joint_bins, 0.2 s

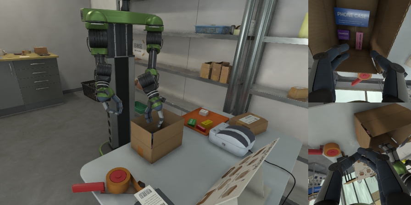R joints 13 4 135 -11 -106 -105, 509 -274 257, 45 38 -81, -20 92 33, 0, tips 0 -4 144, 12 3 146, -12 6 146. L joints -37 35 79 -28 -85 -138, 615 -110 200, 0 0 -100, 98 19 0, 51, tips 0 35 146, 12 -33 147, -12 -33 146. Torso joints 558. Base. Camera 1298 -577 666, -76 52 -39, 55 84 4

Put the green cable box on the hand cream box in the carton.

128 128 128 128 128 128 0 128 128 128 128 128 128 128 128 128 136 116 158 130 113 116 137 128 128 128 128 128 128 128 128 128 128 128 128 128
